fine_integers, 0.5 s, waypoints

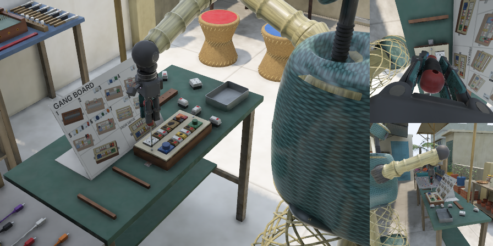R 621 72 1009, 0 1 -100, 85 -52 0, 29. Base. Camera -111 1146 1905, 39 -71 -59, -88 -47 -2
62069,7174,100859,-27331,-15381,-26,2943,0,0,0

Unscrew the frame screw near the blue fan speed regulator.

61660,4337,102923,-31198,-3801,17,0,5,0,2
